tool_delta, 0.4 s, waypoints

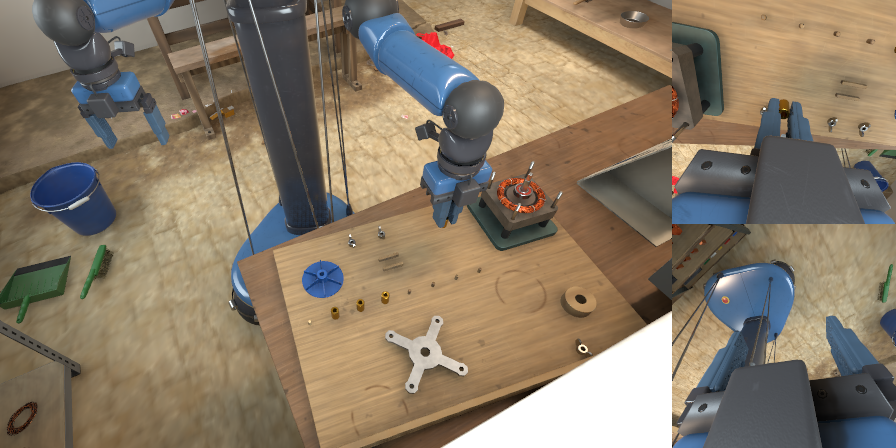R -415 454 586, 0 100 0, -100 0 -3, 94. L 163 542 432, 0 100 -1, -96 -1 -29, 13. Base. Camera 635, -5 79 62, 100 6 0

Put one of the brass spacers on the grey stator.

R500500500 L453381438501499500495 B500500500
